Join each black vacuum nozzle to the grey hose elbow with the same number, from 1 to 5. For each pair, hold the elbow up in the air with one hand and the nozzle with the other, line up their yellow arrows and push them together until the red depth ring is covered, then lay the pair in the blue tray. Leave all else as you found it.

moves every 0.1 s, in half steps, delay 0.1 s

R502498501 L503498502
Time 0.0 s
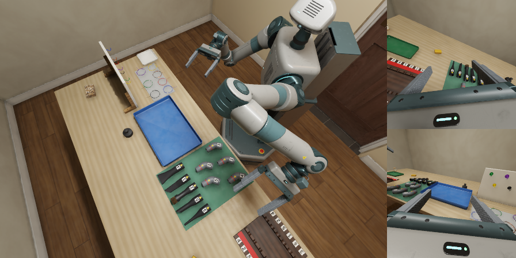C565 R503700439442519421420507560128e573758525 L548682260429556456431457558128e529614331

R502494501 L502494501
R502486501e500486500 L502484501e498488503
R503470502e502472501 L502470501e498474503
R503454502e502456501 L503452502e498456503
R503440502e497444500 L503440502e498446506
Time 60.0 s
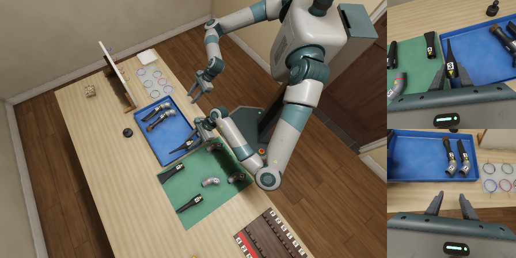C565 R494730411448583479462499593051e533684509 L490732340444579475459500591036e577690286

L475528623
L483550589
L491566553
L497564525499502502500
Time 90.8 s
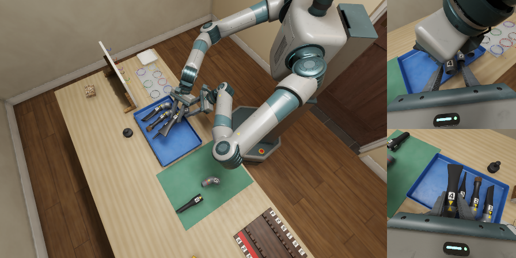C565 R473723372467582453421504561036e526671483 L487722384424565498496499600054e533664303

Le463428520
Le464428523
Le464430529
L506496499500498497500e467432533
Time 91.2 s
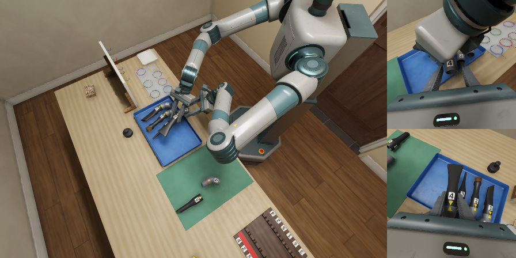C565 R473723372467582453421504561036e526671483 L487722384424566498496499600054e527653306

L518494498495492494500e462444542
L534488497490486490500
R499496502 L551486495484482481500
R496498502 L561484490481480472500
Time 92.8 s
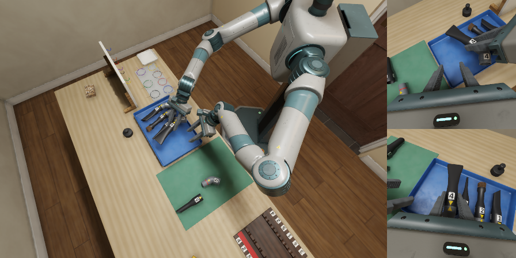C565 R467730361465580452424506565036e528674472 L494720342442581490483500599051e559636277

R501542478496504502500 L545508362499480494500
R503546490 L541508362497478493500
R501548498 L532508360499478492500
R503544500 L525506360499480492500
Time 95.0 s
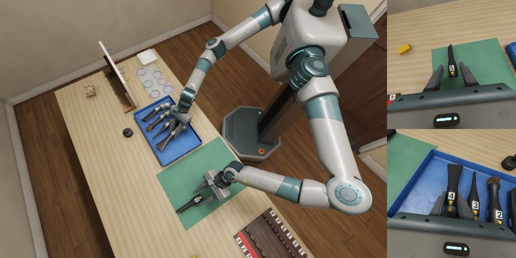C565 R467745357463579451426507567036e533682465 L503731267447579469450500586051e611639263

L489564495e436490500
R502498501 L487582493e419488503
R500494503 L489578495
R502470504 L496552499
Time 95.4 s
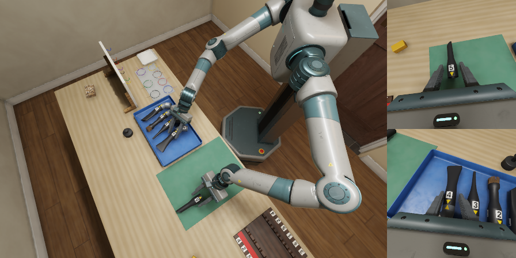C565 R467745357463579451426507567047e533682465 L501740266447579468449500586051e604638264

R509438509 L500530500
R514408518 L503512502
R523394529502500501500 L503504502500500500460
R541416557503502500500 L503500502500500500460
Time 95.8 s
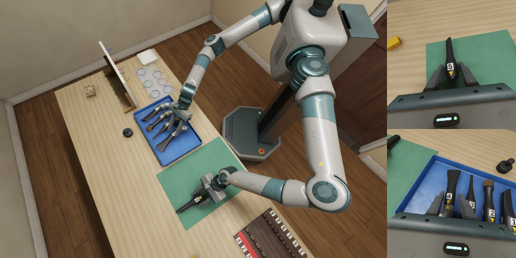C565 R468736359463579451426507567047e531679468 L501746266447579468449500586050e598638264

R560450588504506501504 L502496501500500500463
R577482612507508500500 L502496501
R586498624507508500500 L502492501
R589504629507508500500 L502472501
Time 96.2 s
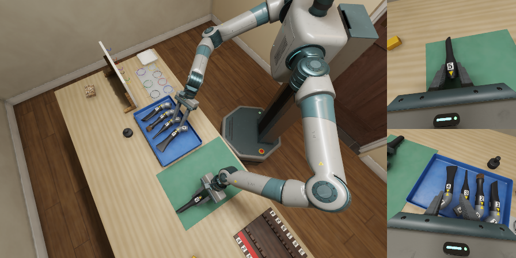C565 R477728372461580454428504569051e528677482 L501746266447579469449500586036e598638264

R591508630507508500500e514520617 L502448504
R589508626508508499500 L501422516
R583508617508508499500 L499410536500498500500
R565508591 L494428573500496500500
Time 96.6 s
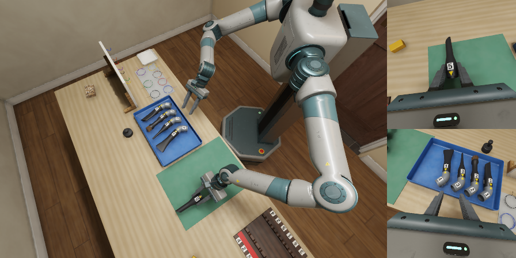C565 R490728392458581459431501572051e530681501 L501738267447579468449500586036e602637264

R543508563504504498500 L490456609500492500500
R524506535 L486484635500490500500
R511504515501502498500 L483496646500490500500
L485500650500490500500
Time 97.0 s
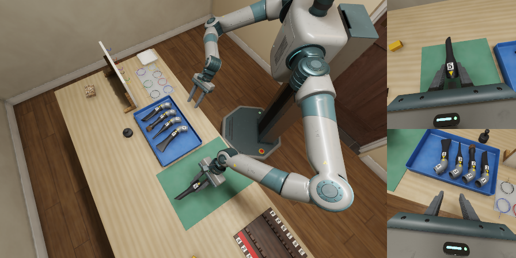C565 R497730401458582461433500574051e533683511 L499731283449579466445500584036e598637264

L486498653500490500500
L487498654500490500500
L487500654500490500500
L486500653500490500500
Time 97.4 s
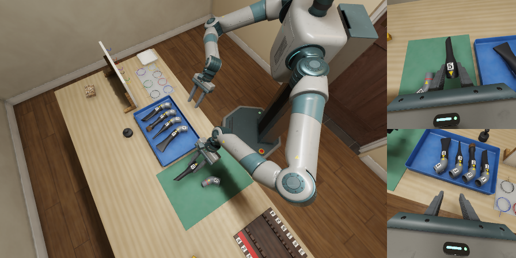C565 R497730402458582462433500574051e533683512 L496731307451579464441500581036e577639269

L486502653500490500500e339526589
L487500654500490500500
L487502651499490502500
L489514638500490500500
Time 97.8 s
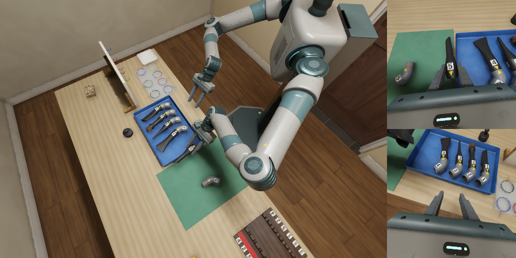C565 R497730402458582462433500574051e533683511 L493732331453579461436500577036e552644281

L492532617500492500500
L494556580
L499570546
L502562518
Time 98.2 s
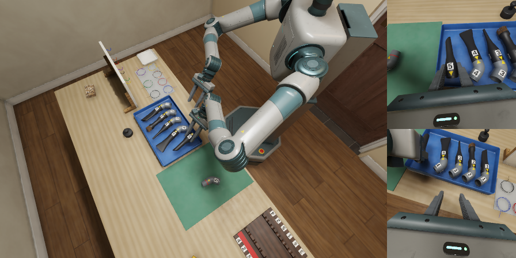C565 R497730402458582462433500574051e533683511 L491739349455579459433500574036e532653300

L503542507
L503520502
hold
L502502501
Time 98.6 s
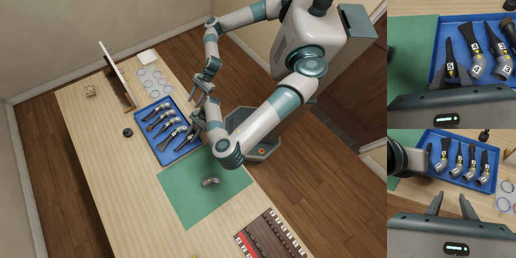C565 R497730402458582462433500574051e533683511 L491745350454579459433500574036e532656301

hold
L502498501
hold
L502496501500500500516
hold
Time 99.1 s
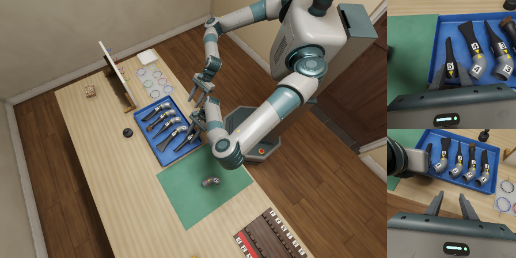C565 R497730402458582462433500574051e533683511 L491745350454579459433500574036e532656301

hold
hold
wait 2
R501498498 L505482504e494488505
R503498490 L506454505
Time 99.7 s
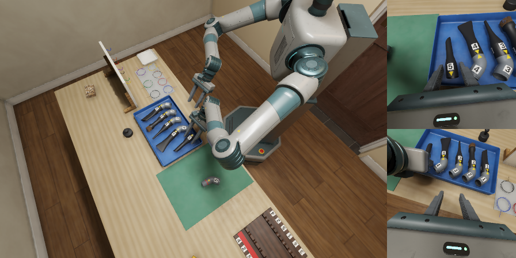C565 R497730402458582462433500574051e533683511 L491745350454579459433500574052e532656301

R500498476 L509422504
R499496460 L514396498499504502500
R499496447 L525400479499514502500
R499496440 L539428447498528503500
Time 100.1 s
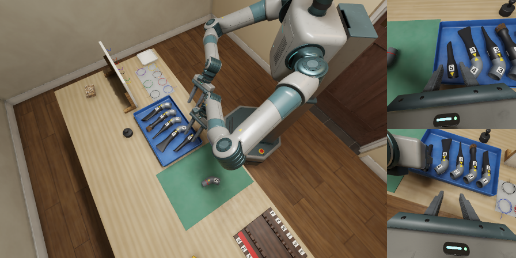C565 R497730399458582462433500574051e533684508 L492736350454579460434500575052e532651299

R499496437 L547460415498540503506
R498496434 L548482396498548506500
R498496434 L549490392498550506500
R499496437 L553492393498552506500
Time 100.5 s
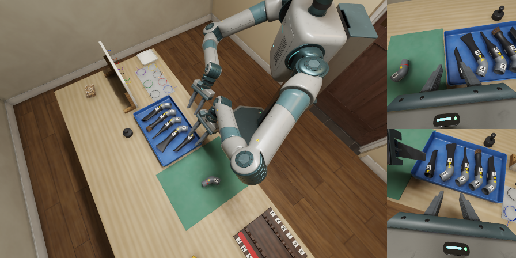C565 R496730389458582462433500574051e531684498 L498727339446578468448499586058e549644283

R499496440 L559492397498552506500
R498496442 L570492400501552506500
R497496439e497490436 L576494402501552506500
R499498437e498488434 L580492403500552507500
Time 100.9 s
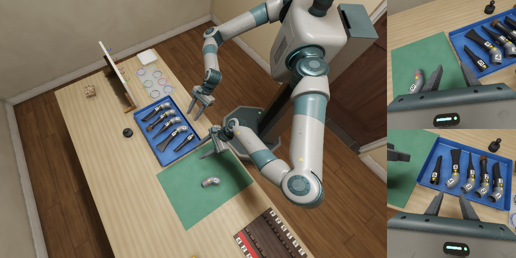C565 R496730378458583462433500574051e531683488 L507726322437576484474499597058e586639266

R497496436 L580492403500554507500
R496496438 L578492399500554507500
R496496438 L572492397500554507500
R496498438 L568490396500552507500
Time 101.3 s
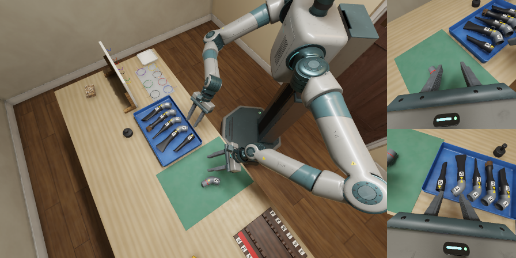C565 R495729368458582462433500574051e531682478 L519726306433574503503499600058e623630264

R497498439 L560494407498546506500
R496498440 L544506433499536504500
R499498447 L525520462500522503500
R500498458 L511526485500512503500
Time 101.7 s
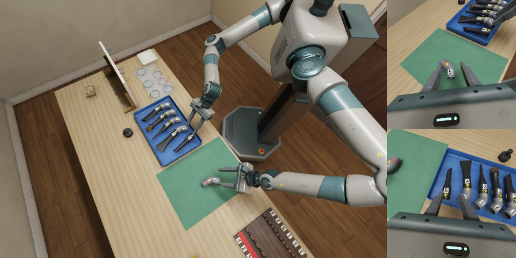C565 R494730358458583462433500574051e532680468 L529726291434573520529500596058e631615267

R502498474 L502526497
R502498487
hold
hold
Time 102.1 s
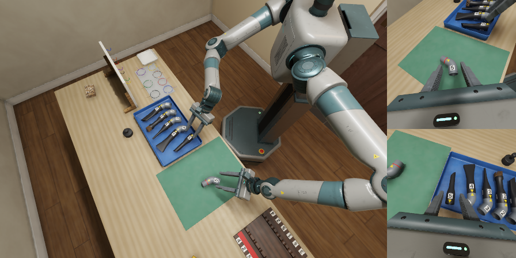C565 R494730352458582462433500574051e533680462 L530730289434572524534500594058e630618266

hold
R498518496
R493540493 L500504503
R488562489500498500500 L495530506
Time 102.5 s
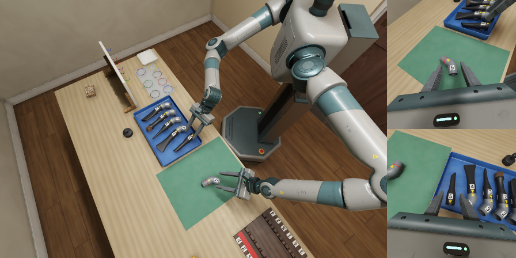C565 R494731352458582462433500574051e533680462 L530730289434572524534500594058e630618266

R488570489 L489562509
R490564490 L486578509
R495552494 L487574508
R500534497 L493552507
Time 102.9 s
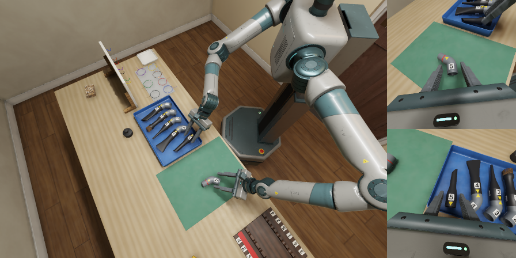C565 R491742350458583462432500574051e536684459 L528740290434572524534500594058e629626265

R502520501 L498530506
R502510501 L502514504
R502504501500500500460 L502506501498500499460
R502500501500500500460 L503500500498500499460
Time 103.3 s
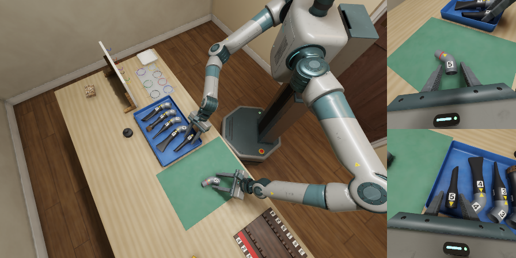C565 R491746349458582462432500574051e537686459 L527745290434572524534500594058e628633265

R502498501500500500460 L502498501500500500460
R502496504500500500490 L502498501500500500490
R502496504500500500490 L502494501500500500490
R503484502500500500490 L502478501500500500490
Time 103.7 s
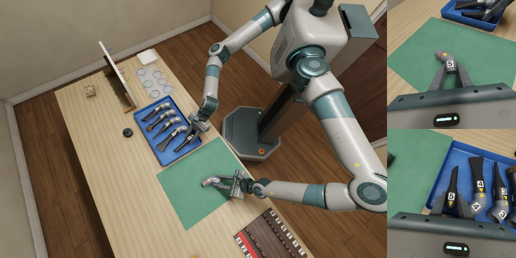C565 R491746349458582462432500574036e537686458 L527745290434572524534500594036e627634265

R502468501 L502458504
R502442501 L505430511500498500500
R498422503 L507410527500496500500
R481420506 L511416560500490500500
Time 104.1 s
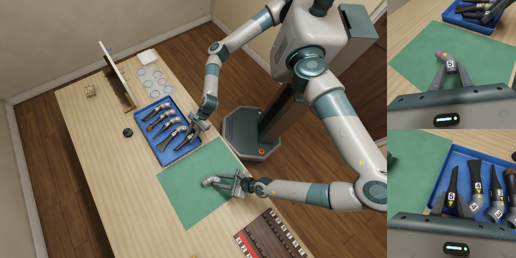C565 R491741349458582462432500574036e536684459 L527739291435572523533500594036e628629265

R461432509499498502500 L512436593500484500500
R435456512500496500500 L502460620502478501500e536560504
R416474513499494502500e489476495 L488472632502476501500e507588497
R402486516497494500500e486466492 L461480629502476501500
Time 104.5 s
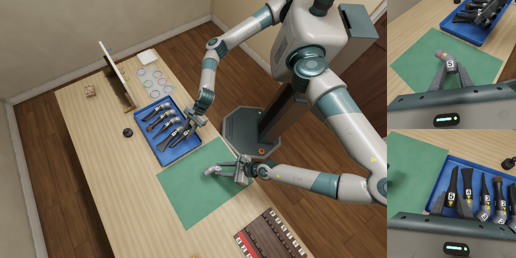C565 R484731351459583461431500573036e533678460 L528729305433572517524500597036e633625266

R398492518497494500500e489468487 L436482619503478500500e377564483
R394492520497494500500 L411482603502478501500e314530484
R396490521497492500500 L395482594500480500500e277510494
R400488526497490500500 L394484599500480500500
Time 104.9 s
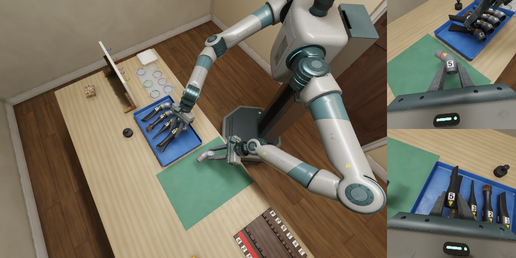C565 R468730353461582459429501570036e531673458 L518727323431572509512499599036e620637264

R408484532497488500500 L401486609502482501500
R423480541496482499500 L413486620502482501500
R442476549494476498500 L423486627500484503500
R473474544494472498500 L437486635500484500500
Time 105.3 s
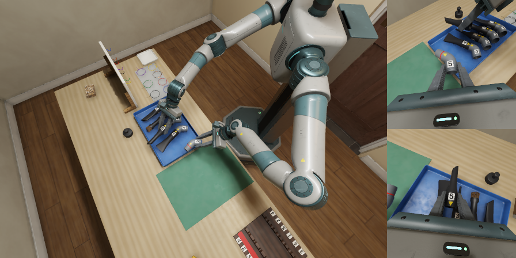C565 R453728358465582455423503564036e530668455 L501725340431572502502498600036e583639267

R504474535494472498500 L452488641500484500500e292526614
R544476514494476498500 L469488645500484500500e302528633
R575480502496482499500 L479486648499484502500
R595486495497486498500 L488486649499484502500
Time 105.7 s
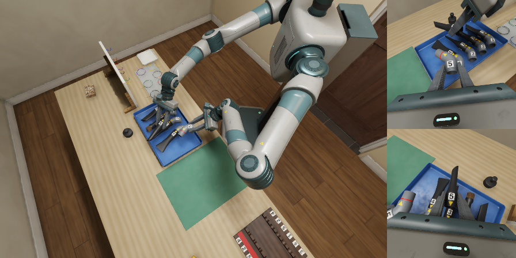C565 R453725362473581448415505553036e528667462 L493724362431572496493498600036e550644283

R600490495497490498500 L492486647500482500500e349530675
R583492501 L494488634500482500500e374520668
R561494507500496497500 L494488614500484500500e403514647
R541494512 L492490573500488500500
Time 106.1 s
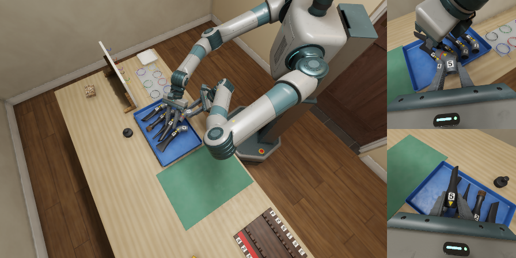C565 R467723362476580445413507548036e527671472 L491722384432572490483498599036e524648309

R527496517 L491494530
R518496516500498500500 L490496500502496501500
R512498514 L493498490
hold
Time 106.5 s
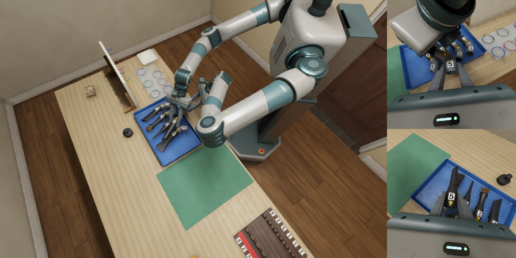C565 R472723364477580445412507547036e527673476 L489721390432572487479498598036e517649320

hold
hold
L502498501
hold
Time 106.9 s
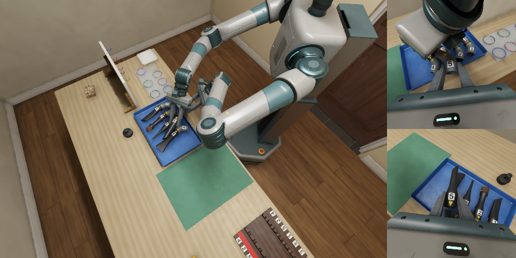C565 R472723365477580445412507547036e527673477 L489721389432572487479498598036e518649319

hold
hold
R502498504502500501500 L503498500496500499500
R503500507505500504500 L502496497494500498500
R505500511 L502496494
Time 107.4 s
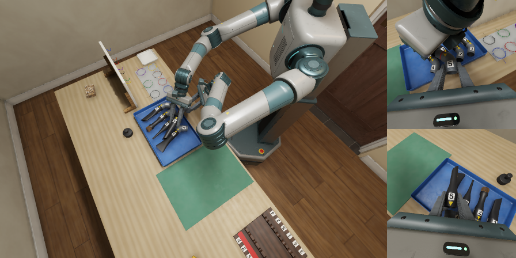C565 R472723365477580445412507547036e527673477 L489721389432572487479498598036e518649319

R508498513 L499496492
R510498517 L495498486
R512496518 L493498485
R512496521 L492500484
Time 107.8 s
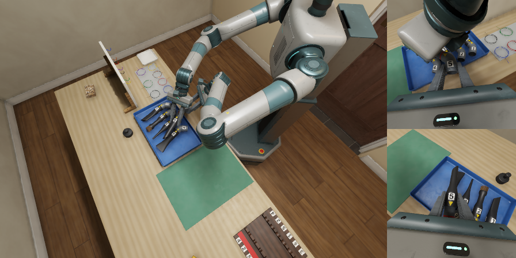C565 R472723366476581447412505547036e527673478 L489721387433572485479500598036e518648318

R512496521 L492498484
R512496521501500498500 L490500480
R513496519 L491500481
R513496519 L490500480
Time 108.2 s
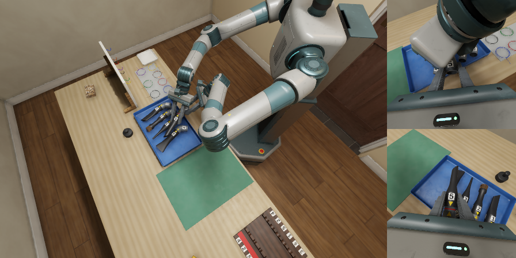C565 R473723368476581446412505547036e527674481 L488721386433573487480500598036e520647315

R514496522 L488500476
R514496522 L486502475
R514498525 L484502474
hold
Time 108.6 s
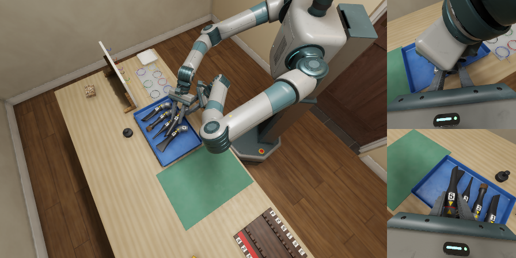C565 R474723369475581446412505547036e527674483 L487721385433573488481499598036e521647314

hold
R508498513 L491500489
R505498506 L495500494
R503498502 L497500498
